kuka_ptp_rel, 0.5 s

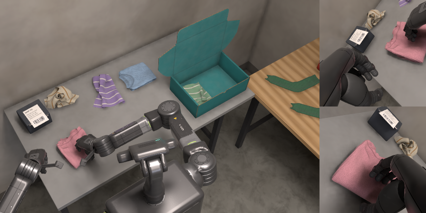R joints 76 18 -93 103 31 -74 79, 483 43 43, 10 3 -99, 96 27 11, 54, tips 15 12 125, 21 81 126, 4 81 125, -13 82 122, -27 84 109. L joints 83 69 -76 123 69 -62 33, 450 232 168, 5 -2 -100, -91 42 -5, 25, tips 15 -27 124, 21 -67 125, 4 -66 125, -13 -67 122, -28 -69 110. Torso joints 285. Base. Camera -388 303 1560, 48 -36 -80, -57 -82 3

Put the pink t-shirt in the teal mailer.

R: PTP_REL {A1 -2.48, A2 -0.18, A3 -1.09, A4 -1.36, A5 -3.44, A6 1.64, A7 0.91}
R: GRIP(53.8)
L: PTP_REL {A1 -0.01, A2 -0.02, A3 -0.01, A4 -0.05, A5 0.01, A6 0.02, A7 -0.03}
L: GRIP(24.8)
